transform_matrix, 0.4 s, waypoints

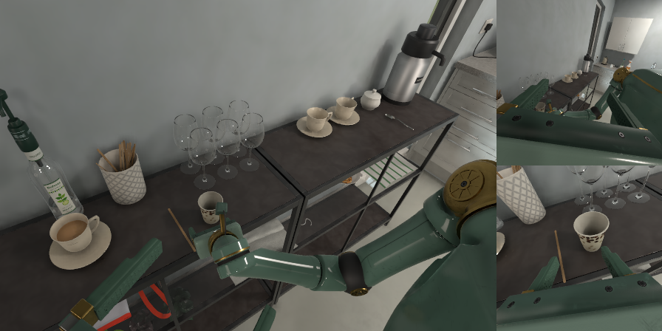R 553 -285 69, 49 -67 -56, -79 -61 3, 80. L 440 40 472, -28 -96 -7, -95 29 -8, 110. Camera 391 146 730, 11 -72 -69, -98 -20 5
right matrix: 0.364 -0.793 0.489 0.553 -0.430 -0.609 -0.667 -0.285 0.826 0.033 -0.563 0.069; gripper: 0.080
left matrix: -0.093 -0.955 -0.282 0.440 -0.044 0.287 -0.957 0.040 0.995 -0.077 -0.068 0.472; gripper: 0.110

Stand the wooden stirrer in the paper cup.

right matrix: 0.520 -0.688 0.506 0.607 -0.473 -0.725 -0.500 -0.273 0.711 0.020 -0.703 0.041
left matrix: -0.093 -0.955 -0.281 0.440 -0.044 0.286 -0.957 0.040 0.995 -0.077 -0.069 0.472
